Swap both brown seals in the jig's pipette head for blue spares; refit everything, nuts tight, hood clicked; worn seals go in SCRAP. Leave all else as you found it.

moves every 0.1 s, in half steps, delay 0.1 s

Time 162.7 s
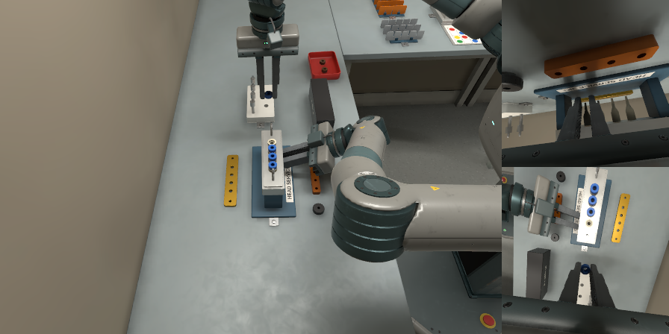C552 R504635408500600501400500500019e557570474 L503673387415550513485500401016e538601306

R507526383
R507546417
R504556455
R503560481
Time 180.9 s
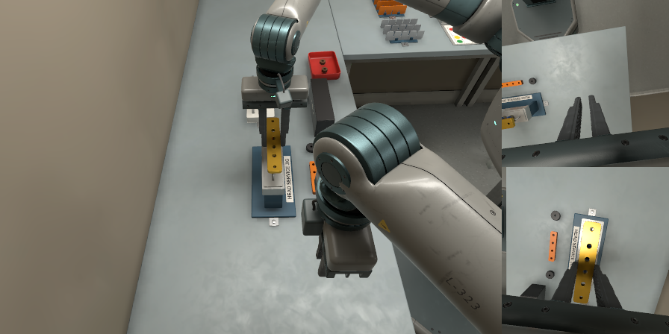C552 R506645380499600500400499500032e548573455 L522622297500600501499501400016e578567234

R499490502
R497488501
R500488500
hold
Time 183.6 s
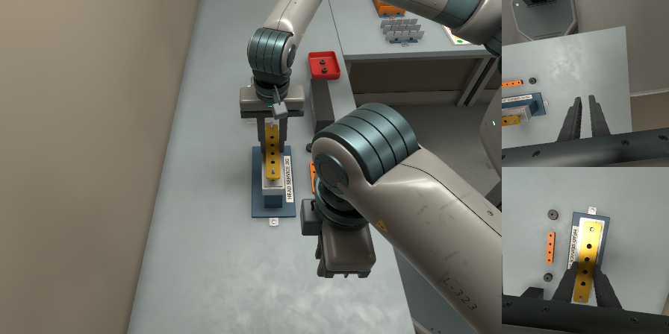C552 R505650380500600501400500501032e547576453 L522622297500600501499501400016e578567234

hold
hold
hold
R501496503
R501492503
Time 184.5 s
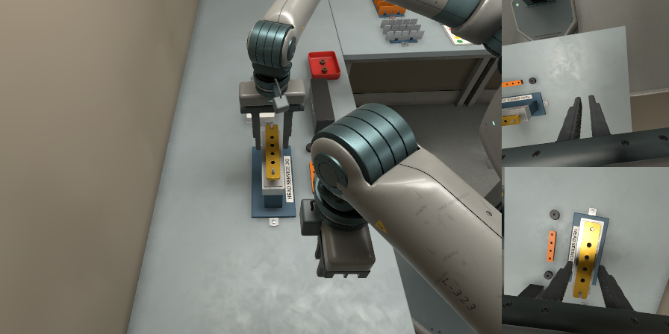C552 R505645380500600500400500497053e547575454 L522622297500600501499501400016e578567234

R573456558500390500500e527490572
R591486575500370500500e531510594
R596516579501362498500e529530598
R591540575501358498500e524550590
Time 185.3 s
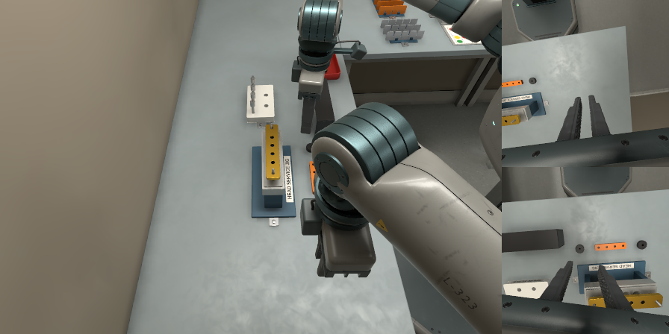C552 R529649399500600501488501401053e556580478 L522622297500600501499501400016e578567234

R528618520501368498500e496586523
R517612511501384498500e494574511
R509586505501414498500
R504550502500450500500
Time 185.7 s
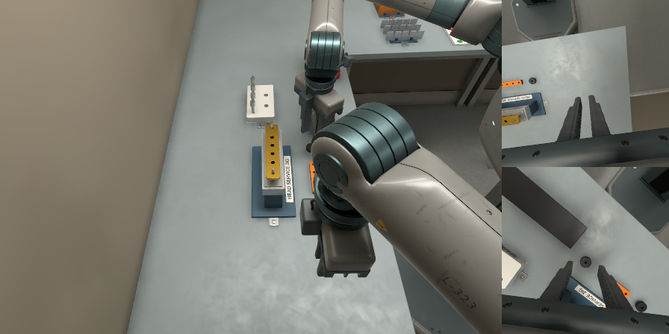C552 R533668402500600501557501418053e556594483 L522622297500600500499500400016e578567234

R504522502500478500500
hold
R502500501
hold
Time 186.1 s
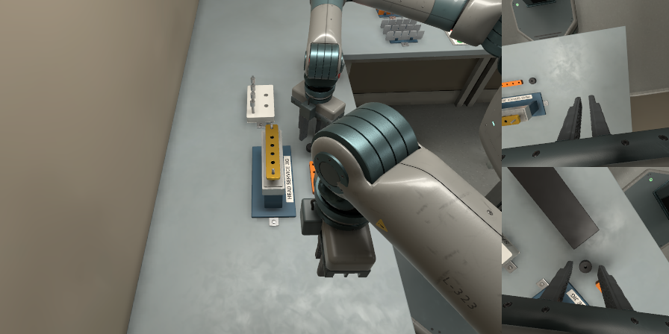C552 R533672403500600501569501427053e555598483 L522622297500600500499500400016e578567234

R501500498500500500487
R503518499
R502536501
R502536501497500501500
hold
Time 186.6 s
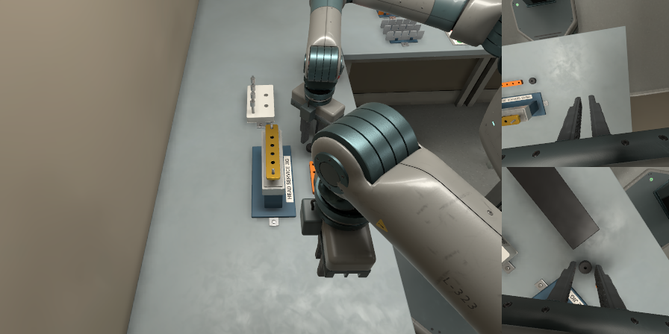C552 R533675402500600501569501428040e555599483 L522622297500600500499500400016e578567234

hold
hold
hold
hold
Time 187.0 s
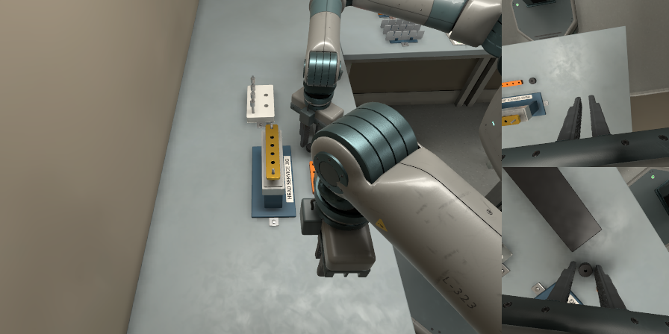C552 R533678402500600500569500428040e555601484 L522622297500600500499500400016e578567234

hold
hold
R502498501500500500460
L502498501
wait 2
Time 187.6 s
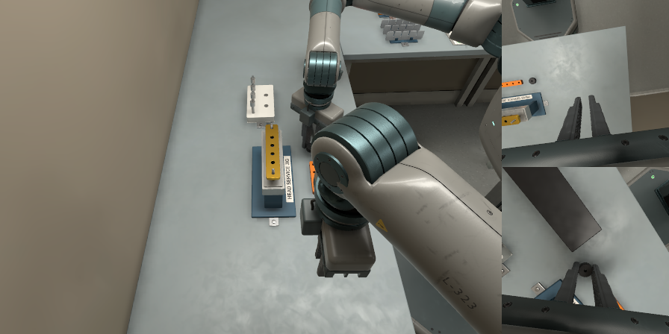C552 R533678402500600500569500428027e555601484 L522622297500600500499500400016e578567234

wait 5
R500500500
hold
hold
hold
R503462499
R502424501
R502384501
R500364500e509420496
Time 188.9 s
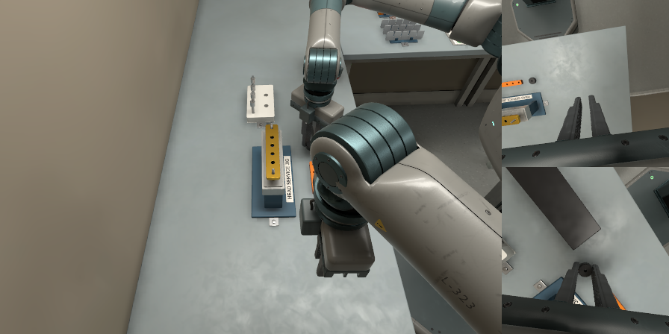C552 R533673402500600500569500428027e555599484 L522622297500600500499500400016e578567234

R490356497
R474356493
R447370485
R418390478
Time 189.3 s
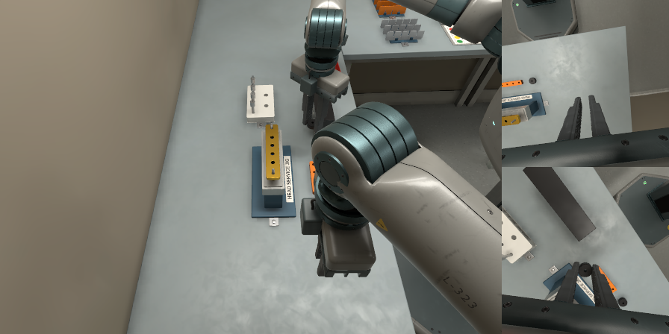C552 R531651402500600500569500428027e557586483 L522622297500600500499500400016e578567234

R391424470
R379456468e464484419
R394502472e466502429
R422536480e472520451
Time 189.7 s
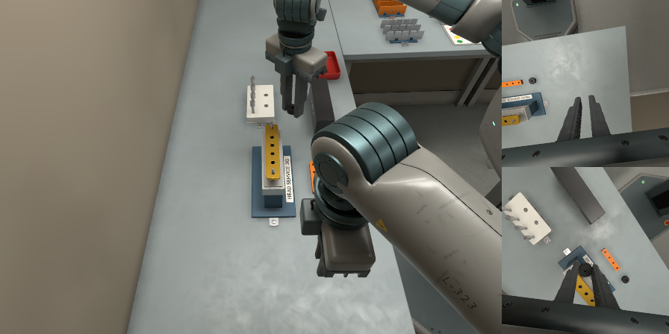C552 R515636397501600500569499428027e553580473 L522622297500600500499500400016e578567234

R457542490
R481528497
hold
hold
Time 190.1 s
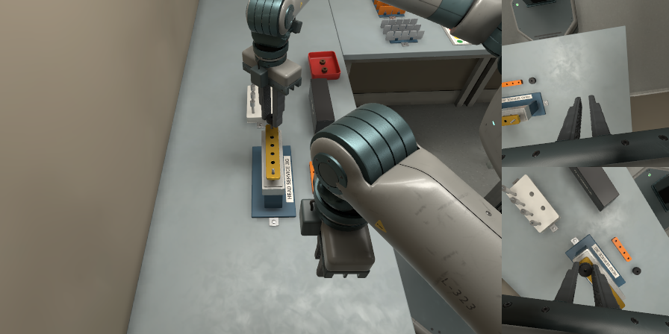C552 R505641395501600500569500428027e550582467 L522622297500600500499500400016e578567234

R502500501
hold
hold
R504502502
R504504502
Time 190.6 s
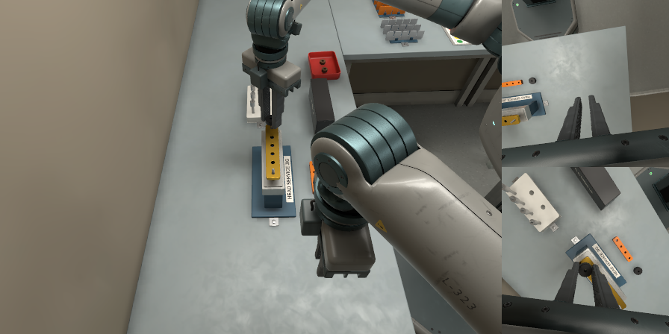C552 R505642395500600500569500428027e550582467 L522622297500600501499501400016e578567234

R504506502
R502512501
R502518501
R502520501
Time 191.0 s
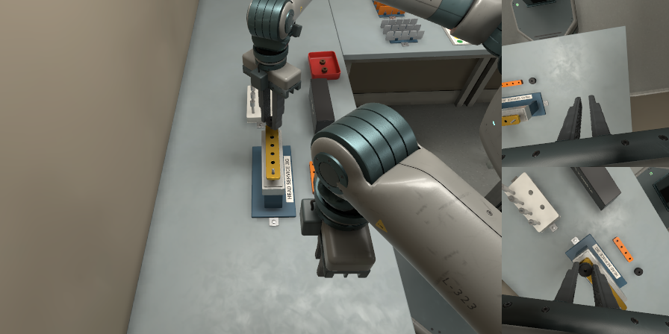C552 R505643395500600500569500428027e549583467 L522622297500600501499501400016e578567234

hold
hold
R502502501
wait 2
R502502501500546500500
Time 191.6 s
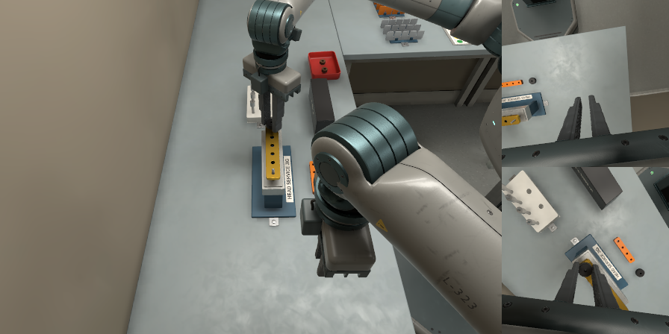C552 R505645395500600500569500428026e549584467 L522622297500600500499500400016e578567234

R502502501500594500500
R502502501500632500500
R502502501500646500500e503482495
R502502501500650500500
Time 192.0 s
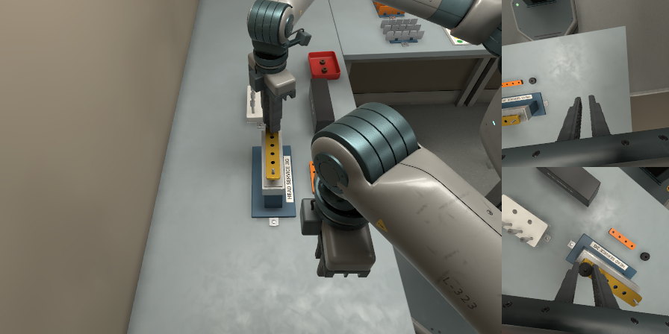C552 R505645395500600500526500403026e550583467 L522622297500600500499500400016e578567234

R502502501500652500500
R502502501500652500500
R502502501500652500500e503480495
R502502501500652500500
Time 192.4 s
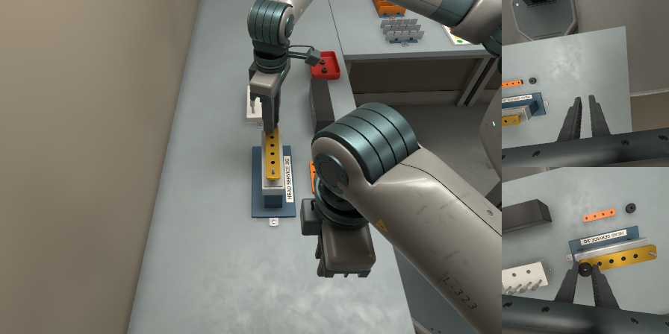C552 R505645395500600500453500412026e550580467 L522622297500600500499500400016e578567234

R502502501500650500500
R500502500500650500500e505476491
R500502500500650500500
R500502500500652500500
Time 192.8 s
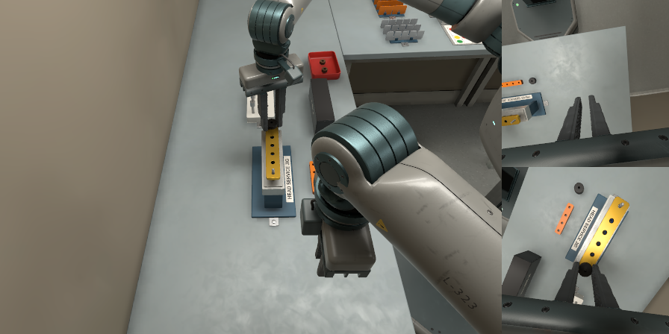C552 R505645395500600500403500477026e551576467 L522622297500600500499500400016e578567234

R500502500500652500500
R500502500500652500500e506472489
R500502500500652500500
R500502500500652500500
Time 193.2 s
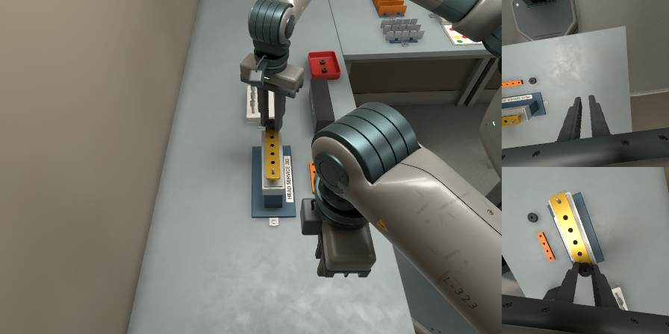C552 R505645395500600500419500558026e553572466 L522622297500600500499500400016e578567234

R500502500500652500500e509468487
R500502500499652502500
R500502500499654502500
R500502500499656502500
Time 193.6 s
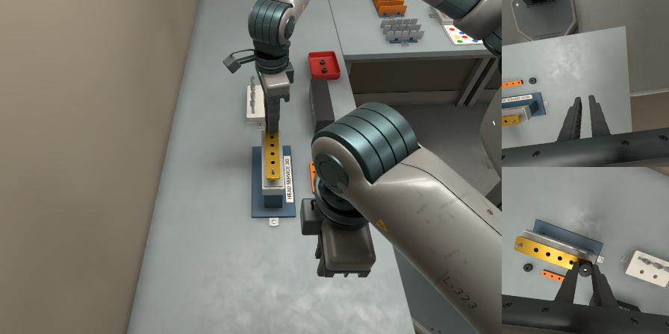C552 R505645395500600500491500600026e554566464 L522622297500600500499500400016e578567234

R500502500500658500500e511462476
R500500500500658500500
R500498500500658500500
R500496500499658502500
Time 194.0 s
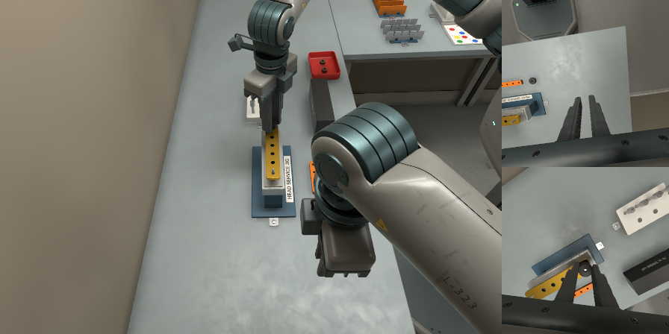C552 R505645395500600500571500570026e556559460 L522622297500600500499500400016e578567234

R502496501499660502500
R502494501500648500500
R502494501500604500500
R502494501500556500500
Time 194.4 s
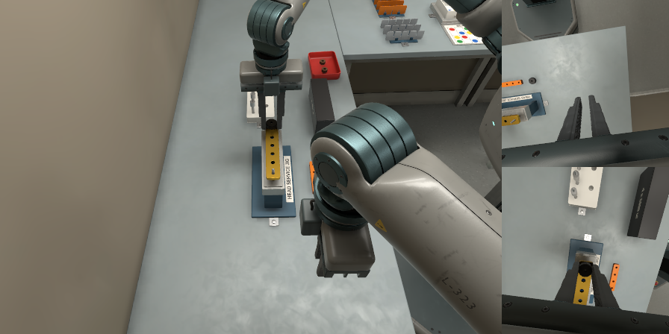C552 R505645395500600500599500489026e559553456 L522622297500600500499500400016e578567234

hold
hold
hold
R502494501502492501510
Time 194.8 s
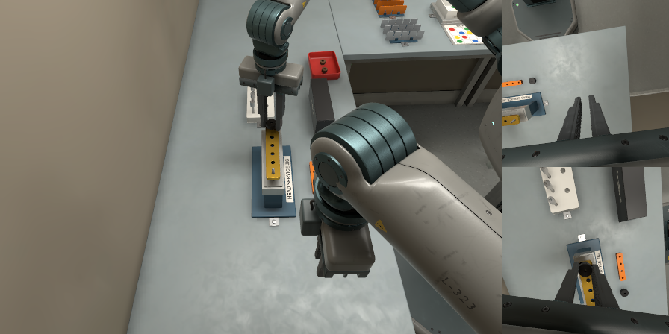C552 R505645395500600500594500465026e559551455 L522622297500600500499500400016e578567234

R502494501502450501500
R502494501500402500500
R502500501500366500500e482542524
R501502503500350500500
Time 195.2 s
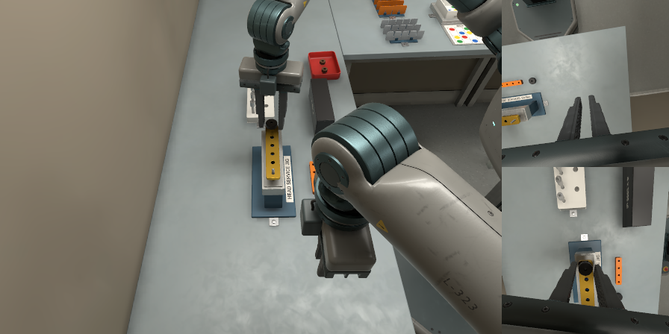C552 R505644394500600501599500487036e559552456 L522622297500600501499501400016e578567234

R501500503500344500500
R504500502500342500500
R503498504500342500500e485544519
R504500502500344500500
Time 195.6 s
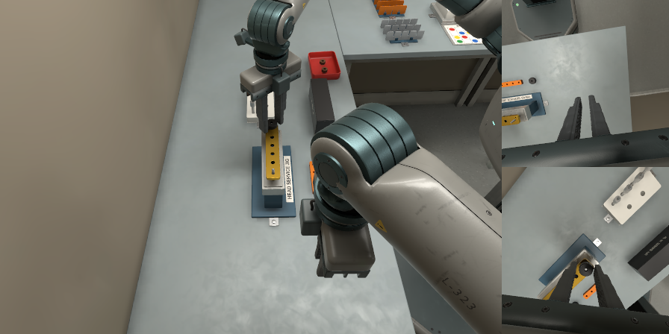C552 R505645395500600501574500567036e556559460 L522622297500600501499501400016e578567234

R502500501500346500500
R502500501500348500500
R501500503500348500500e487538511
R502498501498350499500
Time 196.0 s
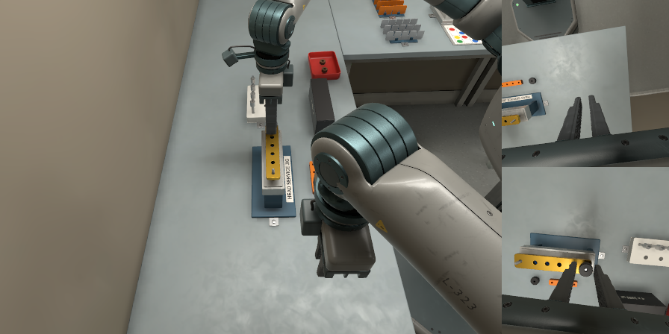C552 R505645395499600501495499600036e554566464 L522622297500600501499501400016e578567234

R502500501500350500500
R502498501500350500500
R502500501500350500500e490532506
R502498501500350500500
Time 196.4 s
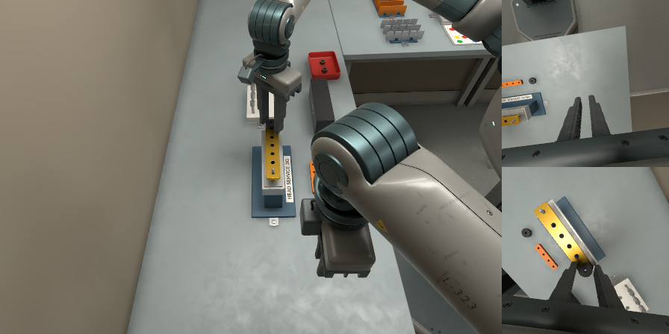C552 R505645395499600500421499562036e553571465 L522622297500600501499501400016e578567234

R502500501500350500500
R504500502500350500500
R504500502500350500500e491528500
R502498501500350500500
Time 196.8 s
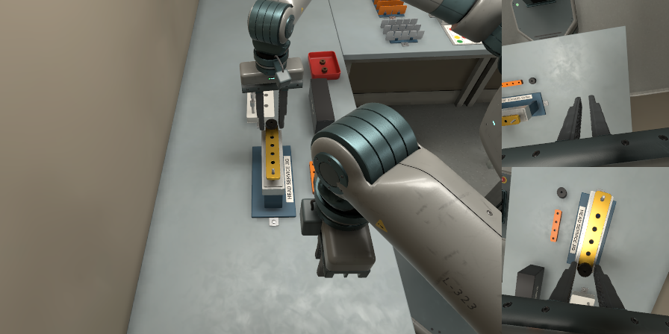C552 R505645395500600500402500481036e551576467 L522622297500600501499501400016e578567234

R502498501500350500500
R502498501500350500500
R504500502500350500500e491524495
R504500502500350500500
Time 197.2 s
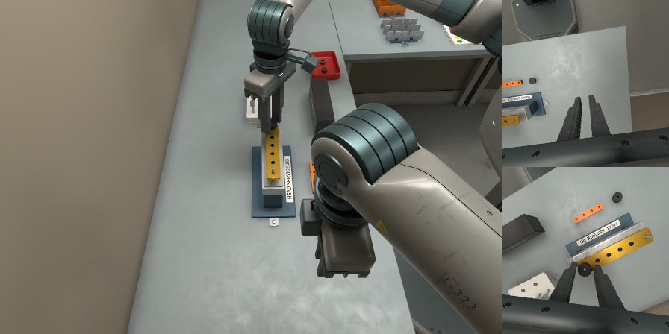C552 R505645395500600500450500414036e550580467 L522622297500600501499501400016e578567234

R502498501500350500500
R502498501500350500500
R502500501500360500500e494516494
R502500501502402501500
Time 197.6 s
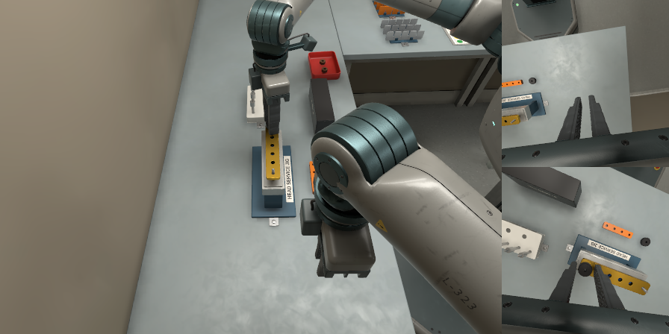C552 R505645395500600500532500405036e549584467 L522622297500600501499501400016e578567234

R502500501502446501500
R502498501
hold
hold
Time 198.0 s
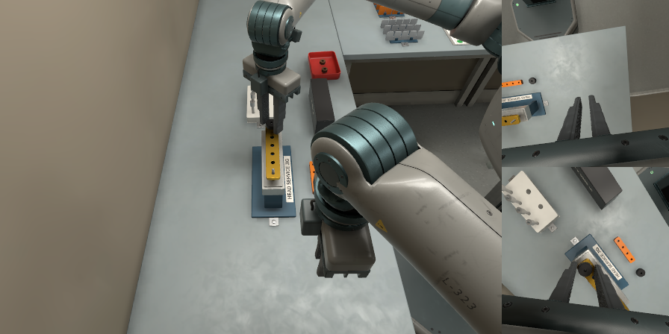C552 R505645395500600501569500428036e549585467 L522622297500600501499501400016e578567234

R504498502500508500464
R504498502499548502500
R504498502499594502500
R504498502500630500500
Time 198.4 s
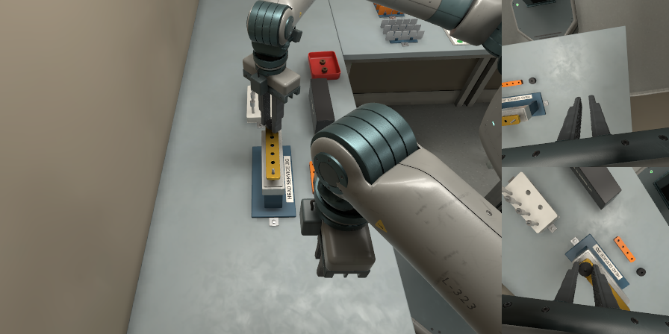C552 R505645395500600501559501419027e549584467 L522622297500600501499501400016e578567234

R504498502498644499500
R504498502498648499500e504482497
R504498500500650500500
R503498499500650500500
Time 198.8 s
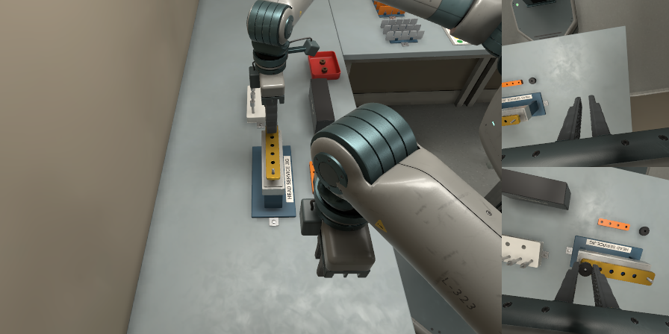C552 R505645395500600500494500400027e550582467 L522622297500600500499500400016e578567234

R503498499500650500500
R503498499499650502500e505478496
R503498499499650502500
R503498499499650502500
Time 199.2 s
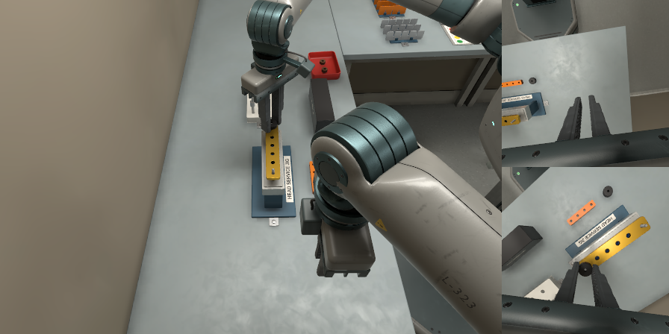C552 R505645395500600500421500439027e551579467 L522622297500600500499500400016e578567234

R501498498499650502500e506474494
R501498498499650502500
R501498498499650502500
R501498498499650502500
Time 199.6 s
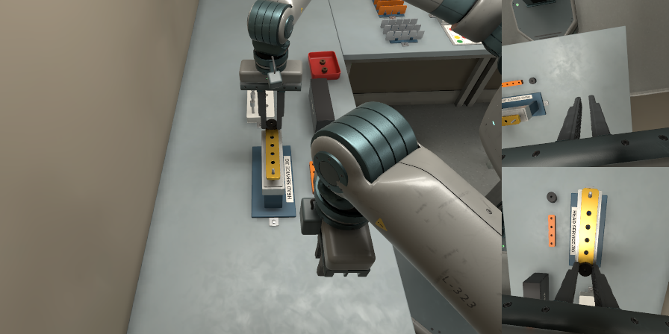C552 R505645395500600500402500520027e552574466 L522622297500600500499500400016e578567234

R501498498499650502500e507470488
R499498497499650502500
R498498499502652501500
R498498499502652501500
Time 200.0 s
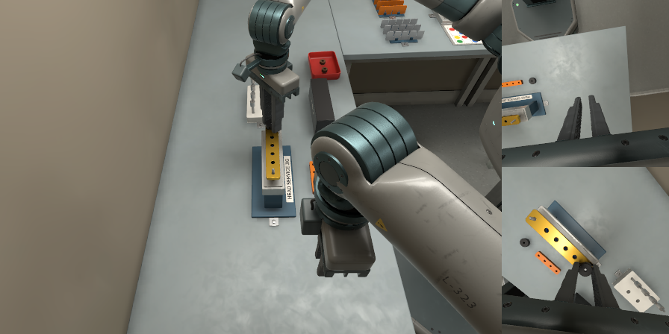C552 R505646395500600500450500587027e553569465 L522622297500600500499500400016e578567234

R498498499502654501500e507466479
R498498499502654501500
R500498500502656501500
R499498502502658501500e511458472
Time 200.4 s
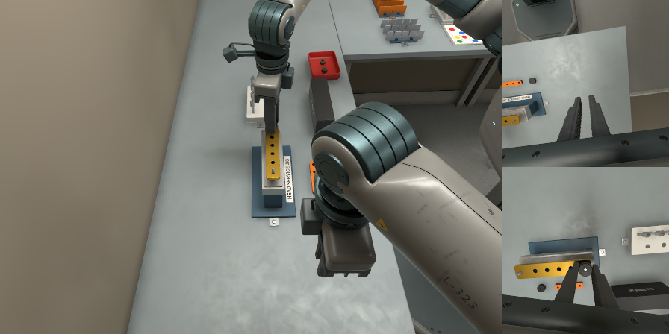C552 R505646395500600500534500594026e555564463 L522622297500600500499500400016e578567234

R499498502502658501500
R499498502502658501500
R499498502500658500500
R501498503500646500500
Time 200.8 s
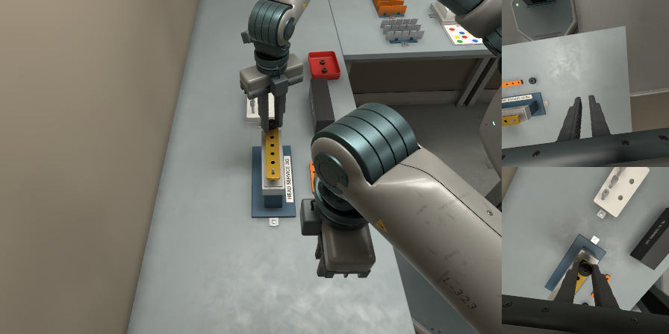C552 R505646395500600500595500532026e557557459 L522622297500600500499500400016e578567234

R501498503500604500500
hold
hold
hold
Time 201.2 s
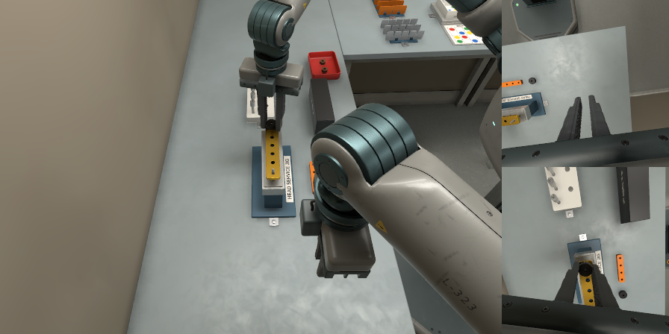C552 R505646395500600500595500467026e559552456 L522622297500600501499501400016e578567234

hold
R502498501500492500510
R502498501500450500500
R502498501500402500500e486528513
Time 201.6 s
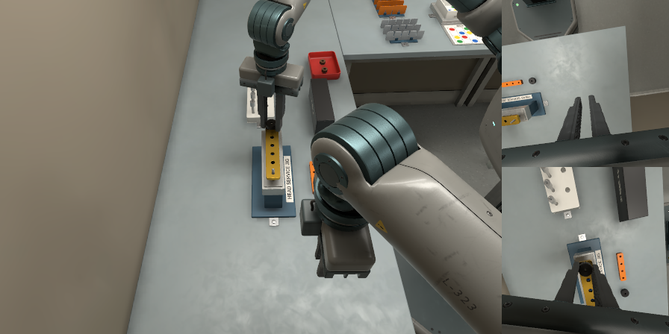C552 R505646395500600500595500468037e559552456 L522622297500600501499501400016e578567234

R502500501500366500500
R503500504500350500500
R503498504500346500500
R503498504500344500500
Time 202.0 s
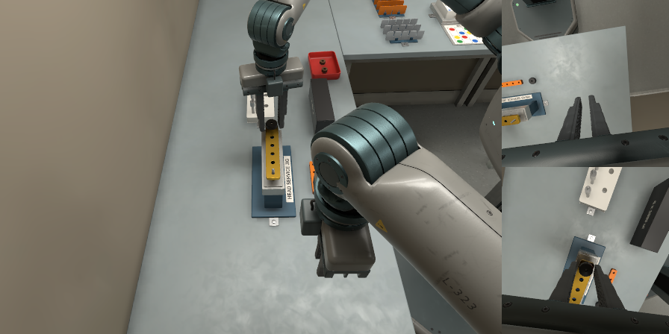C552 R505646395500600500596500529036e557556459 L522622297500600501499501400016e578567234

R502498501500342500500
R502498501500342500500e486540513
R502500501500344500500
R502498501499348502500
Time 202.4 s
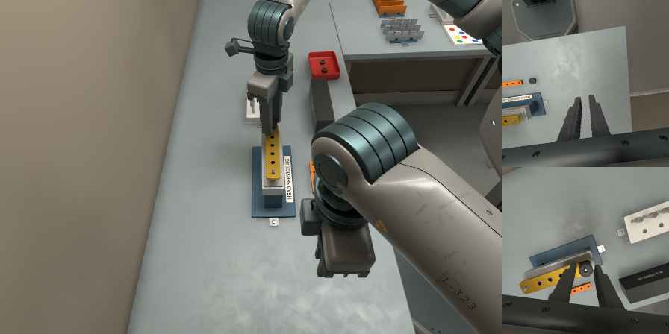C552 R505646395500600500538500593036e555564463 L522622297500600501499501400016e578567234

R502498501499350502500
R502498501500350500500
R502498501500350500500e490534506
R502500501500350500500
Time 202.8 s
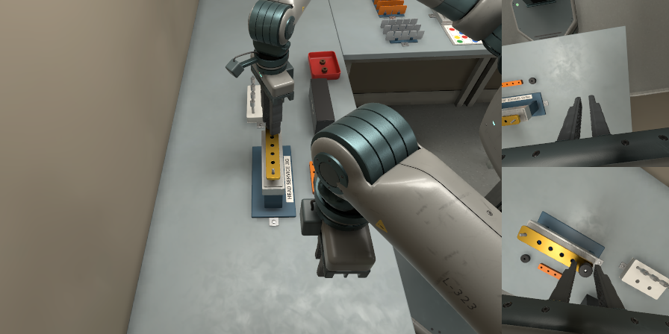C552 R505645395499600500454500589036e553570465 L522622297500600501499501400016e578567234

R502498501500350500500
R504498502500350500500e491530504
R504498502500350500500
R504500502500350500500
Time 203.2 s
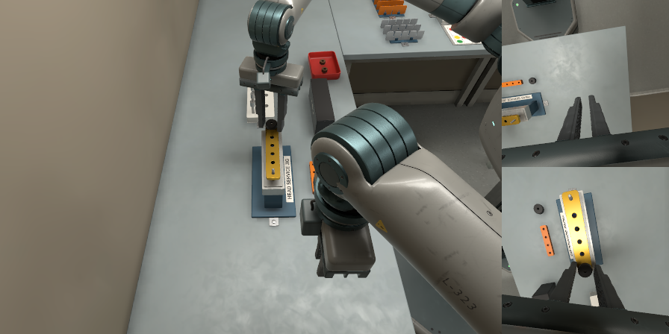C552 R505645395500600500403500524036e552574466 L522622297500600501499501400016e578567234

R502500501500350500500
R502498501500350500500e492524498
R502498501500350500500
R502498501500350500500
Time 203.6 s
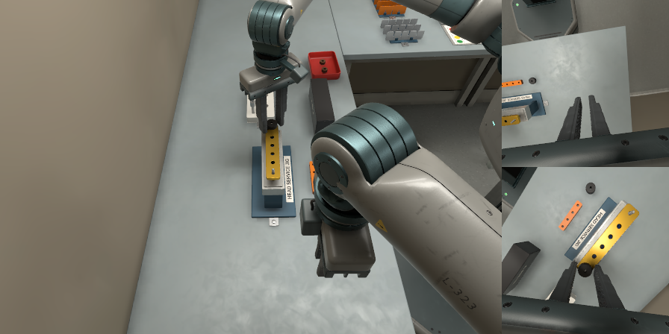C552 R505646395500600500418500442036e551579467 L522622297500600501499501400016e578567234

R504500502500350500500
R502500501500350500500e493522496
R501498503500350500500
R502498501500350500500
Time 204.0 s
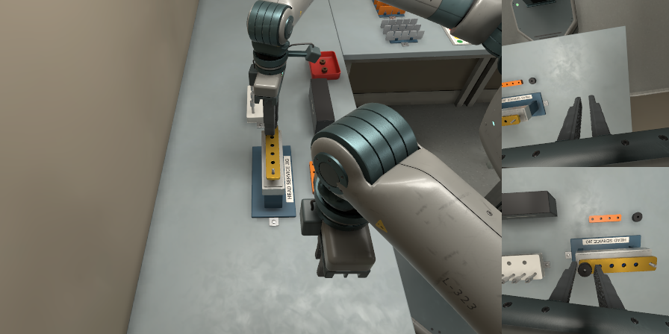C552 R505646395500600500500500400036e550583467 L522622297500600501499501400016e578567234

R504498502500360500500
R504498502500402500500
R502498501500446500500
R502498501
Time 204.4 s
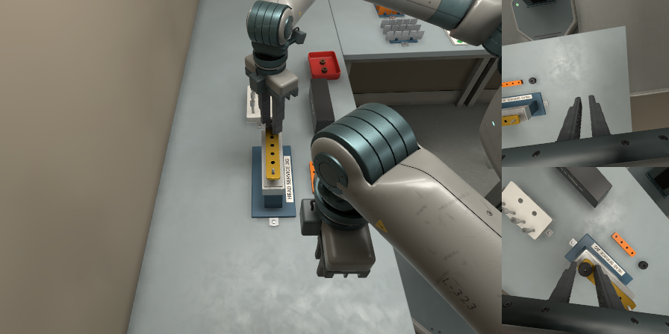C552 R505646395501600500563500422036e549586467 L522622297500600501499501400016e578567234

hold
hold
R502498501499508502464
R502498501499548502500e501490498
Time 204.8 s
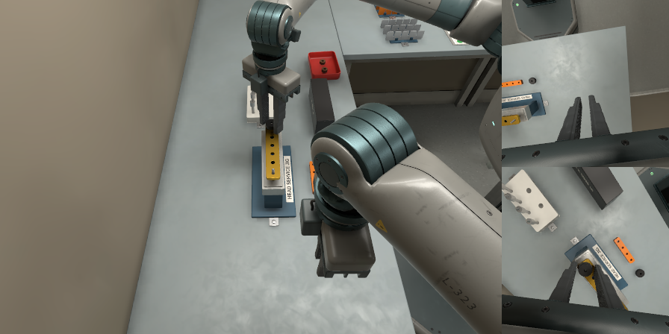C552 R505646395501600500569500428036e549586467 L522622297500600501499501400016e578567234

R502498501500594500500
R504498502500628500500
R504498502500644500500
R504498502500648500500e504482497
